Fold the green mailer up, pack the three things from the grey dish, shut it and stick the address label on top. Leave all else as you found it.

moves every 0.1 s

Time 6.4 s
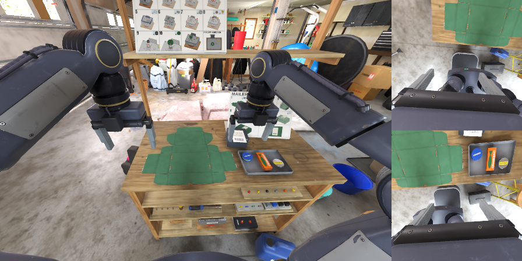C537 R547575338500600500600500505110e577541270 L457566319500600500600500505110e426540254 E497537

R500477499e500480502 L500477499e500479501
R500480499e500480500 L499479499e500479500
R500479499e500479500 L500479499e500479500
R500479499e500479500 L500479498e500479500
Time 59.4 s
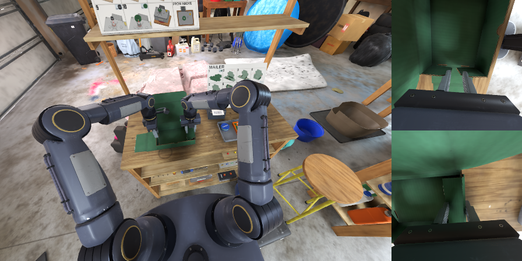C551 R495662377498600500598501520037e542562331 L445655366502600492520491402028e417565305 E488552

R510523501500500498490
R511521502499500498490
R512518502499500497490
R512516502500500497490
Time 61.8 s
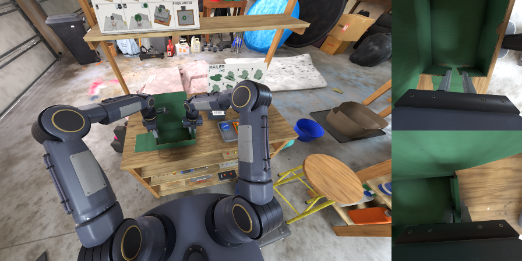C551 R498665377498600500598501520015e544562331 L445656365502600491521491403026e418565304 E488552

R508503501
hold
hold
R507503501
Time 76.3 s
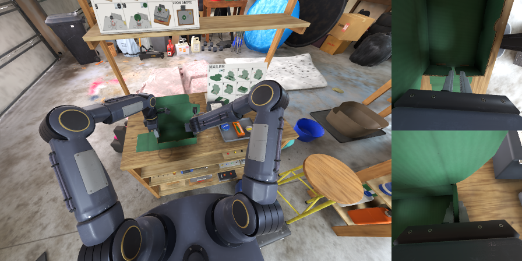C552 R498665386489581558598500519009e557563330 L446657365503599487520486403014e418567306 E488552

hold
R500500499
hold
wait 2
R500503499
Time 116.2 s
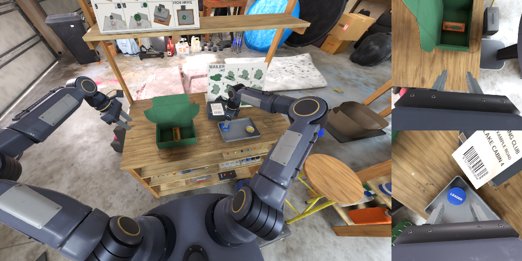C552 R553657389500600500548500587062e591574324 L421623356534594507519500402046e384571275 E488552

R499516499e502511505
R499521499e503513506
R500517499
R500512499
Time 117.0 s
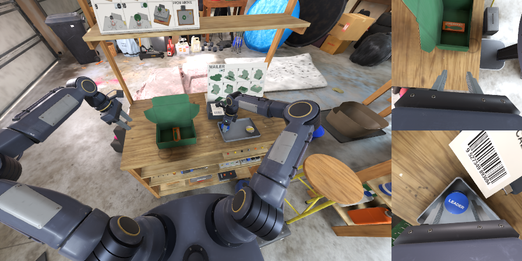C552 R553668389500600500548501588067e591579327 L421623356534594507519500402046e384571275 E488552

R500499499501500500480
R500499499
hold
hold
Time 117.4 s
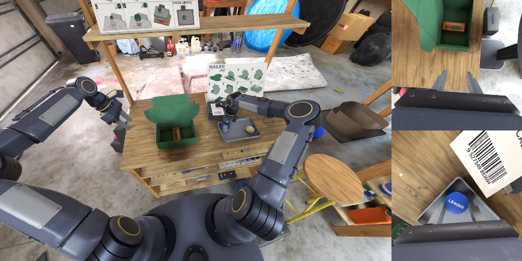C552 R553668389500600500548500587055e591579327 L421623356534594507519500402046e384571275 E488552

hold
hold
R500499499500500500491
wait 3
R499477499500499500500
R496455498500497500500
R489445496500495500500e494479490
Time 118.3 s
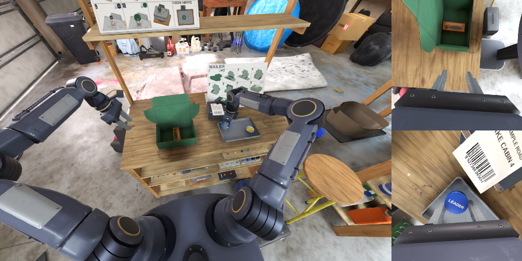C552 R553662389500600500548500588054e591574324 L421623356534594507519500402046e384571275 E488552

R480452492500493500500e492483494
R468470487499492500500
R457485482499491500500
R450494480500491500500
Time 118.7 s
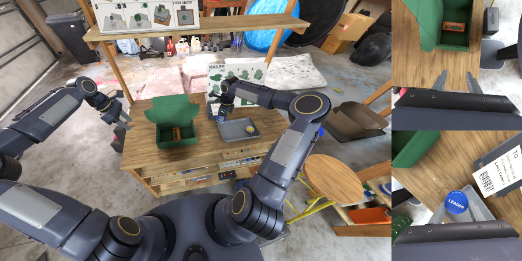C552 R539645384500600500536500593054e586568323 L421623356534594507519500402046e384571276 E488552

R449497481500492500500
R448499484500492500500e478504515
R447500487500492500500e474507517
R447500489500492501500e470507517
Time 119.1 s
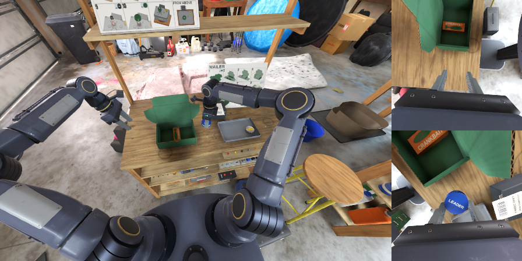C552 R517645377500600500525500597054e576568329 L421623356534594507519500402046e385571276 E488552

R447500490500492501500e468508517
R448500491500493500500e466509516
R447500491500492500500e461509515
R448500491501492500500e461509512
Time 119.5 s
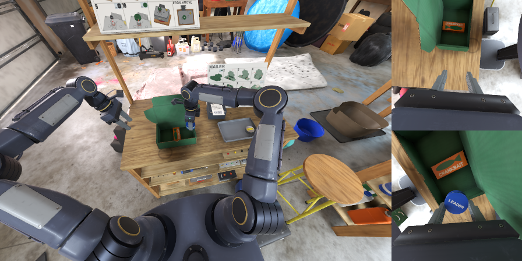C552 R494645373500600499513501599054e561571335 L421623356534594507519500402046e385571275 E488552

R448500491501492501500e459511511
R447500490500492501500e457512509
R449501491500493500500e456512506
R450508491501493500500e455515504
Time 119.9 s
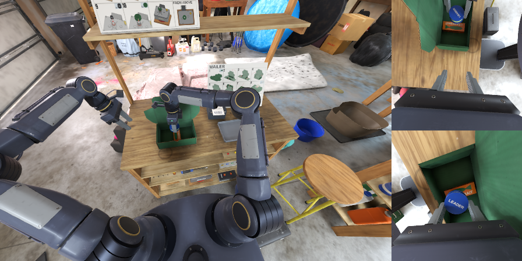C552 R472645370500600500502500600054e543576339 L421623356534594507519500402046e385571275 E488552

R455515491500492501500
R473511494500495501500
hold
R501499499
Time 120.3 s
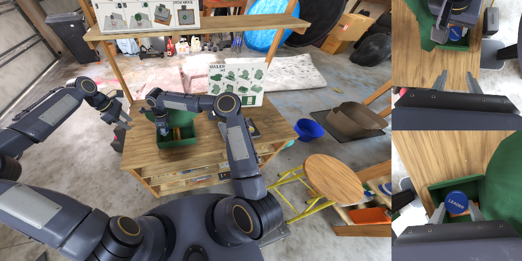C552 R459649367500600500495500600054e532580339 L422623356534594507519500402046e385571275 E488552

hold
R501502499
R501513499
R502524499
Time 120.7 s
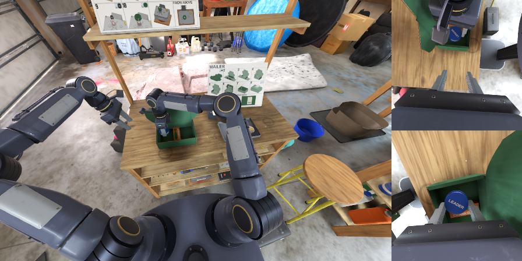C552 R459652367500600500495500600054e532581340 L422623356534594507519500402046e385571275 E488552

R502530499
R502529499
R502523499
R501515499
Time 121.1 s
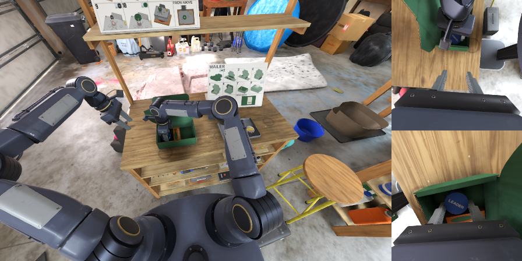C552 R459664367500600500495500600054e531586341 L422623356534594507519500402046e385571275 E488552

R501511500e499509503
R501509500e499509503
R501506499e499506502
Re499503501
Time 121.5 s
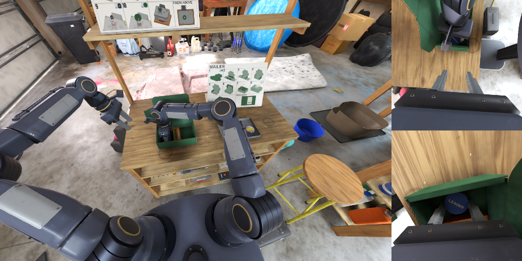C552 R459668367500600500495500600054e531589342 L421623356534594507519500402046e385571275 E488552

hold
hold
R501499499500500500510
hold
hold
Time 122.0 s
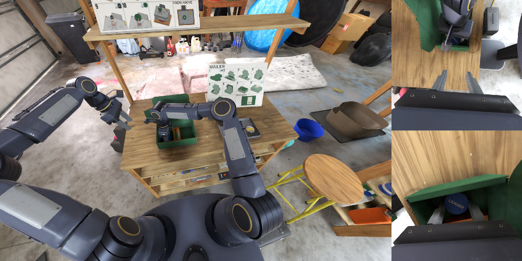C552 R459668367500600500495500600063e531589342 L422623356534594507519500402046e385571275 E488552

hold
R501495500
R501477500
R503458499501500500504
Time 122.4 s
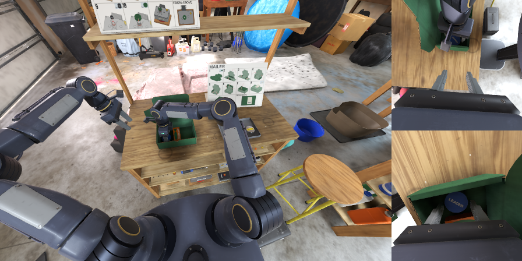C552 R459665367500600500495500600064e531587342 L422623356534594507519500402046e385571275 E488552

R512452500501501500500
R524460501500502500500
R538475504499504500500e533485498
R548488505499505500500e542489498
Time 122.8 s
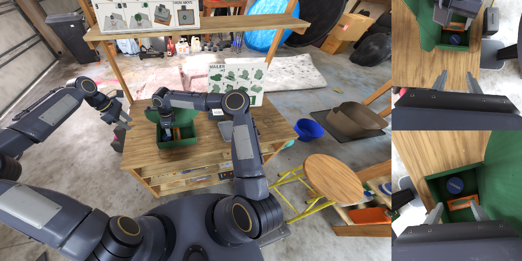C552 R468648368500600500498500600068e541577339 L422623356534594507519500402046e385571276 E488552

R552497506500505500500e543491496
R552498505500505500500e542491493
R552498505500505500500e541492492
R553499505500505500500
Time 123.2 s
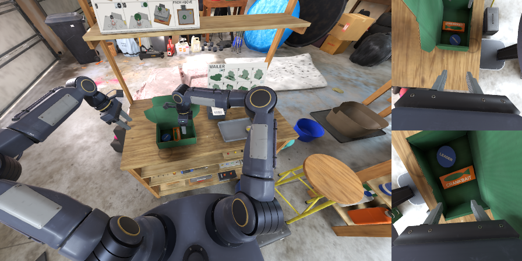C552 R490647371500600500506500600068e559573336 L421623356534594507519500402046e385571275 E488552

R554499506500505500500
R552499506500505500500
R552499506500505499500
R553499505499505499500e531497484
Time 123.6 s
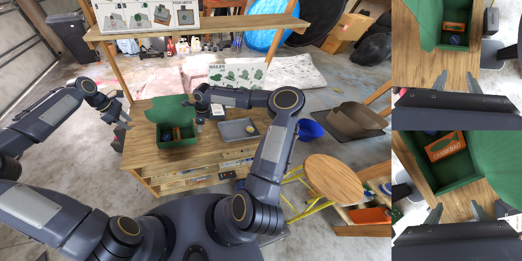C552 R512647374500600501513499599068e575569330 L421623356534594507519500402046e385571275 E488552

R553499505499505500500e531498484
R551499505500504500500e527497483
R553499506500505500500e525496482
R553499505500505500500e523498482
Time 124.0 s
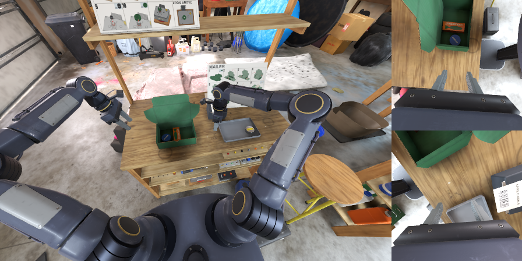C552 R535647377500600500520500598068e587567322 L421623356534594507519500402046e385571276 E488552

R551498505500505500500e520498483
R552499505500505499500e518499484
R552499506500505499500e517501486
R553499506500505500500e516502487
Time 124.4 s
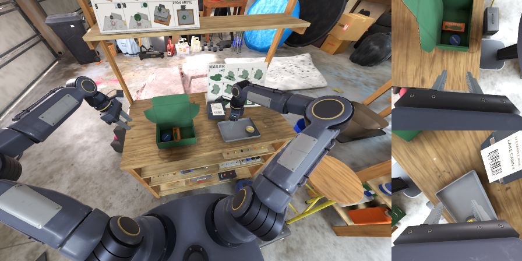C552 R557646380500600500527500596068e596566314 L421623356534594507519500402046e385571276 E488552

R551499505500505500500e514503488
R551499505500505499500e513504490
R552499505500505499500e512506492
R550503505500505500500e512508495
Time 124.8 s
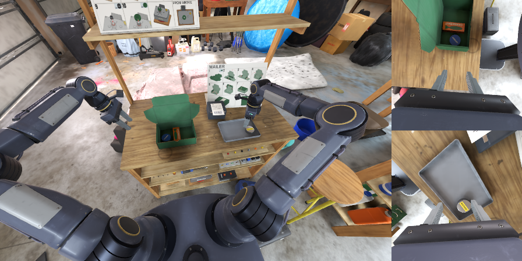C552 R580646382500600500534500594068e601568310 L421623356534594507519500402046e384571276 E488552

R534520503501505500500e511514501
R519534502501505499500
R507526500500503499500
R501508499
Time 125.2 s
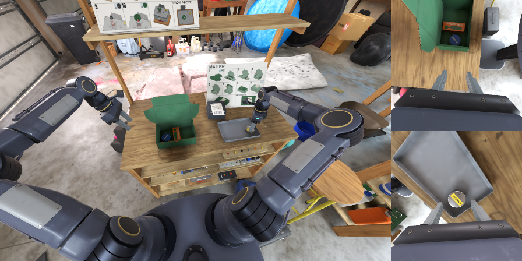C552 R590656384500600500540500592068e605573310 L421623356534594507519500402046e384571276 E488552

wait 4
R499499499
hold
R499499499
hold
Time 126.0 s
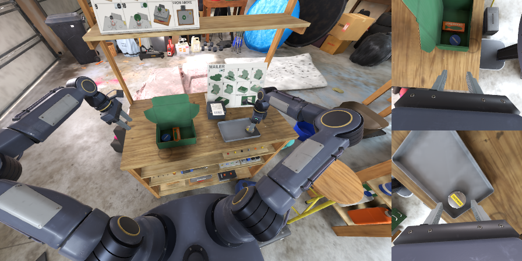C552 R589657384500600500540500591068e605573310 L421623356534594507519500402046e384571276 E488552

hold
hold
R500511499500505500500
R500521499500510500500
R500522499
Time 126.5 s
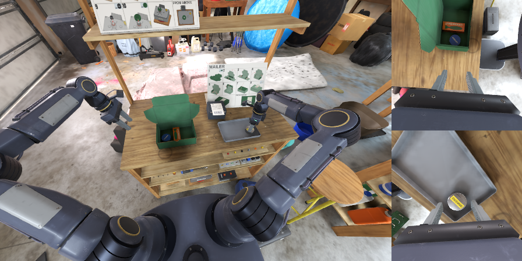C552 R589661384500600500547500588068e605575312 L421623356534594507519500402046e384571276 E488552

R500516499
R500514498
R500512498500501500500
R500507499
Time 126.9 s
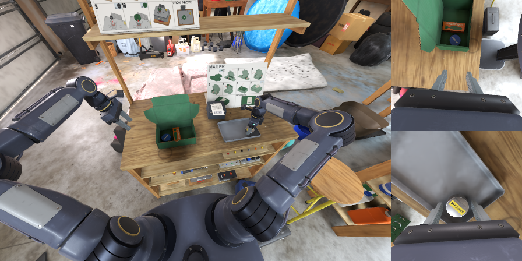C552 R590668383500600500549500587068e606578313 L421623356534594507519500402046e384571276 E488552

hold
hold
R500499499501500500476
hold
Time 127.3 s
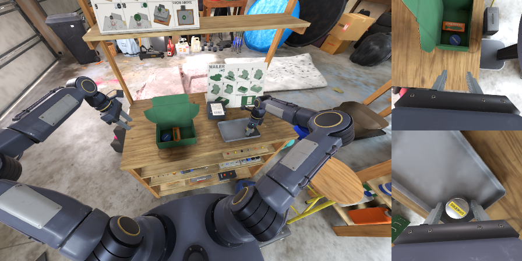C552 R589669384500600500549500587068e606578313 L421623356534594507519500402046e384571276 E488552

hold
hold
hold
hold
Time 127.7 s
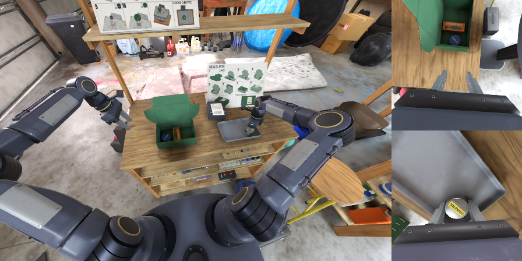C552 R590669383500600500549500587053e606578313 L421623356534594507519500402046e384571276 E488552

hold
hold
R499478499500499500500
R497457499500498500500e496483491
R492446498500496500500
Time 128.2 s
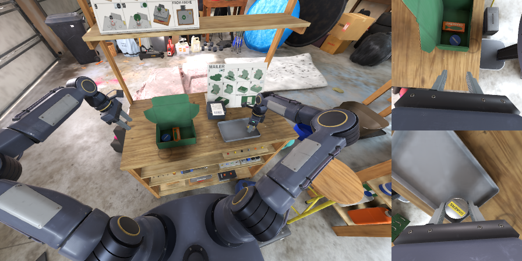C552 R589660383500600501548499588053e605574311 L421623356534594507519500402046e384571275 E488552

R485451496499493500500
R470465496500492500500
R457480495500492500500
R451492494500492500500
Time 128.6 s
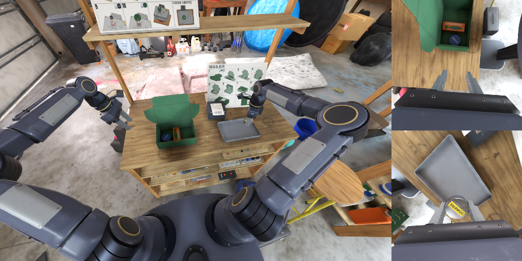C552 R577645382500600500538500592053e600566310 L421623356534594507519500402046e384571276 E488552

R450497494500493500500e489500512
R448499494500493501500
R449499495500493501500
R449498495500493500500
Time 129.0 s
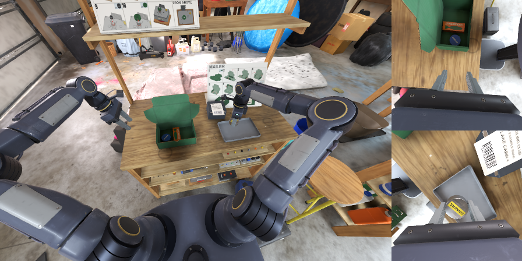C552 R555645380500600500528500596053e594566315 L421623356534594507519500402046e384571276 E488552

R448499494500493500500
R449499494500493500500e481506520
R449499494500492500500
R449499495500492500500
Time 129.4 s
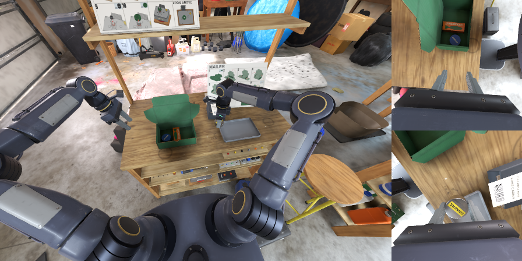C552 R534645378500600500517500598053e586567323 L421623356534594507519500402046e385571275 E488552

R448498495500493501500
R449498494500493501500
R449499494500493500500e469509519
R449499495500493500500e467511519
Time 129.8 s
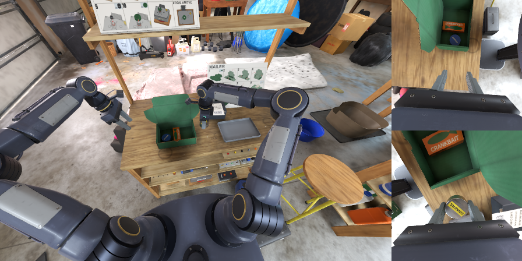C552 R511645376500600499507500600053e573570331 L421623356534594507519500402046e385571275 E488552

R449500495501493501500e465511518
R452507493501493501500
R457514493500493500500
R474511495500495500500
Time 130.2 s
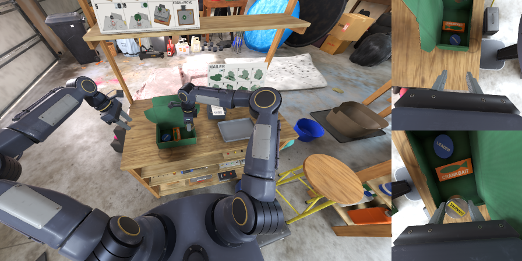C552 R491648374500600500496500600053e559574337 L421623356534594507519500402046e385571275 E488552

hold
hold
R502498499
hold
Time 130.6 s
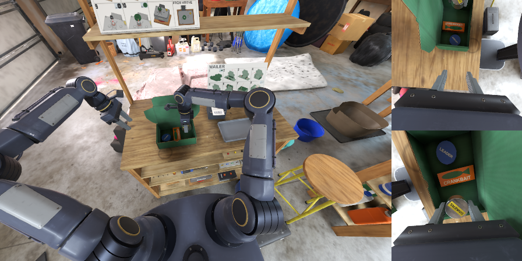C552 R488649373500600500495500600053e557575338 L421623356534594507519500402046e385571275 E488552

hold
hold
R502499499
hold
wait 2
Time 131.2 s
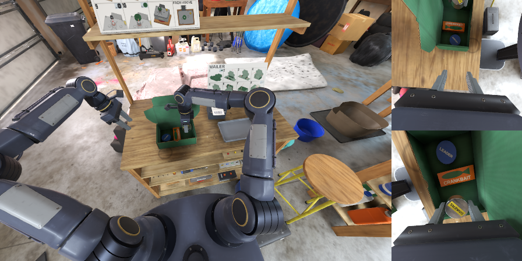C552 R489649373500600500495500600053e557575338 L421623356534594507519500402046e385571275 E488552

R500512499
R500525499
R501531499
R501529499500501500500e499517508
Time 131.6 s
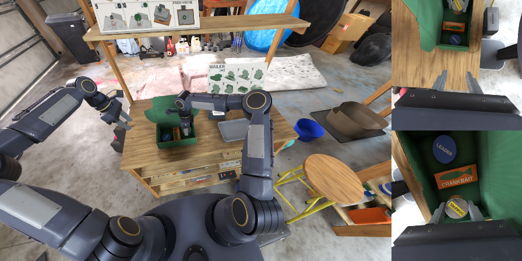C552 R489658373500600500495500600053e557579340 L421623356534594507519500402046e385571275 E488552

R501522499
R500517499
R501513499
R501511499
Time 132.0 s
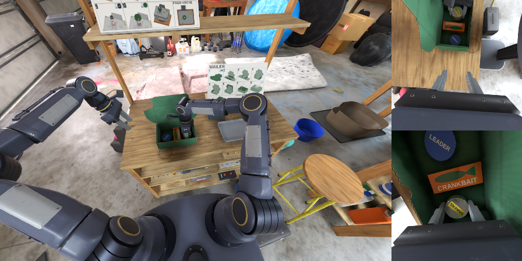C552 R489667373500600500495500600053e556583342 L421623356534594507519500402046e385571275 E488552

R501507499
hold
hold
R500499499500500500510 L505497506501500498500
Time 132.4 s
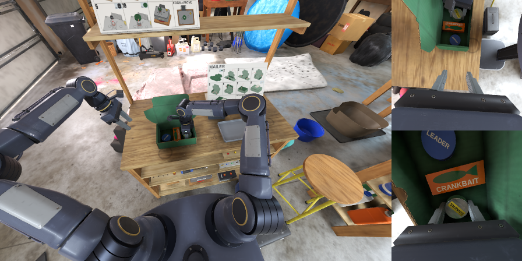C552 R489669373500600500495500600053e556584342 L421623356534594507519500402046e385571275 E488552

R500496499500500500509 L508495512501500495500
R501478500 L510494515501500494500
R501459500 L510495515501500494500
R500450498e503480491 L510494515501500494500
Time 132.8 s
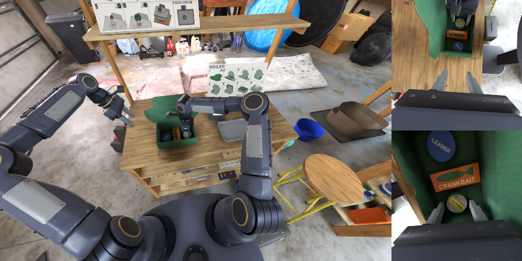C552 R489660373500600500495500600062e556580340 L425621362541591508519500402046e386574281 E488552

R499451497500500500460e502482491 L509494514501500495500
R496451497504498501460e499479489 L510494515502500495500
R492452496507497501460e498477486 L510495515502500494500
R488451495509497501467e496477486 L510494515502500494500
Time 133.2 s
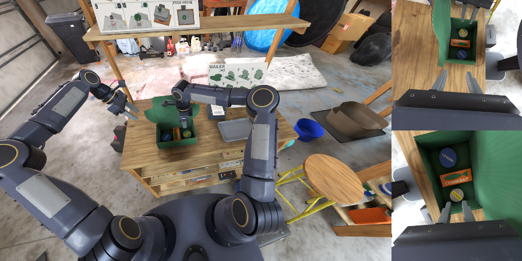C552 R486639372499600505493494600019e557570335 L429619369549587509519500402046e387578287 E488552

R488453496509498501500 L509494514501500494500
R487453499509497501500 L509494515501500494500
R485453502510497501500 L510495515501500494500
R483453508510497501500 L510494515502500494500
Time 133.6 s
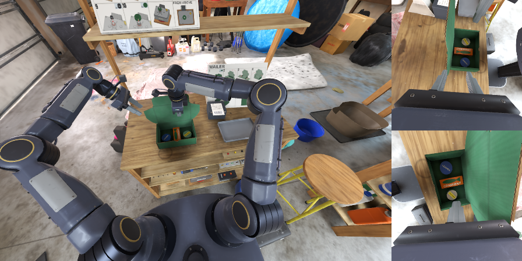C552 R481622372497598517490483598000e554561329 L432617375555583510519500402046e390582293 E488552

R482455514510497501500 L510494515502500494500
R482460522510497501500e478499500 L510496514501500495500
R482466529510497501500 L511500512501500496500
R486480538510497501500 L512506508
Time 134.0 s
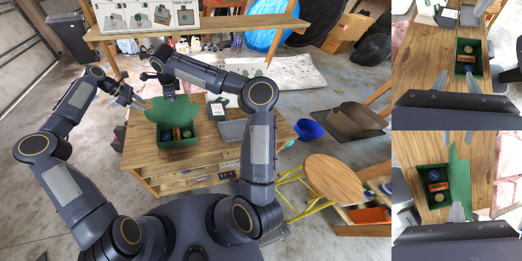C552 R472602381494594533485467593000e545559327 L436616382562577512519500402046e393585298 E488552

R490492541510497501500 L511509503501500499500
R496499528507498501500 L508506500
R499500511
hold
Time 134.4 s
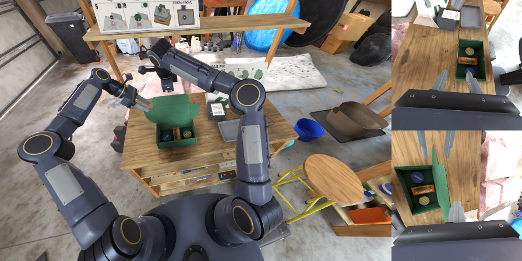C552 R469600393492591541483458589000e540562329 L440619383563577512519500402046e393586299 E488552

hold
hold
hold
R502500499
L501499500
